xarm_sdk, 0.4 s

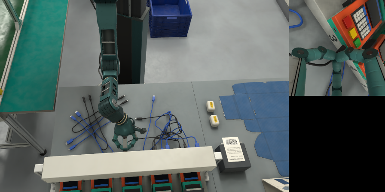R 532 269 53, 57 26 -78, 72 -62 31, 1, tips 0 -10 137, 5 3 134, -9 5 137. Base. Camera 838 427 1086, -50 -15 -85, -35 94 4
arm.set_servo_cartesian([531.6, 268.8, 52.9, 158.3, -32.7, 61.0])
arm.set_gripper_position(6)
arm.move_thumb(0.0, -10.3, 136.7)
arm.move_index(4.7, 2.7, 133.7)
arm.move_middle(-9.3, 5.4, 136.9)
base.move(0.0, 0.0, 0.0)

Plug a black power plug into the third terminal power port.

arm.set_servo_cartesian([530.7, 268.3, 50.5, 158.0, -33.0, 61.1])
arm.set_gripper_position(0)
arm.move_thumb(0.0, -3.1, 132.0)
arm.move_index(0.9, 0.8, 131.1)
arm.move_middle(-0.1, 0.3, 130.3)
base.move(0.4, 0.0, 0.0)
